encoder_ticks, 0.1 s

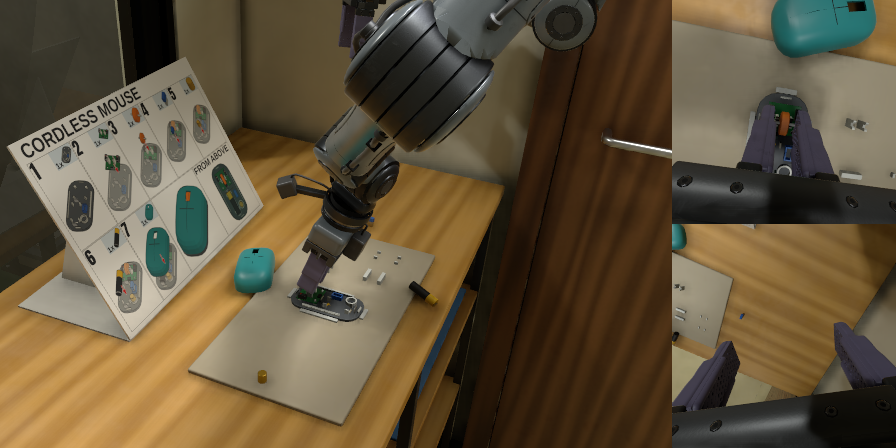R joints 15 0 -7 98 26 -112 130, 501 -207 286, 3 13 -99, 54 -83 -9, 94. L joints 35 37 -89 87 -23 -47 -73, 400 167 49, 34 -1 -94, 0 -100 1, 20. Torso joints 701. Base. Camera 67 952 646, 31 -80 -51, -92 -39 5
2214,2053,1966,3168,2344,771,3528,94,2445,2465,1033,3037,1783,1511,1221,20,701,0,0,2048

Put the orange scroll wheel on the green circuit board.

2214,2053,1966,3168,2344,771,3528,94,2443,2457,1026,3019,1797,1519,1213,17,701,0,0,2048
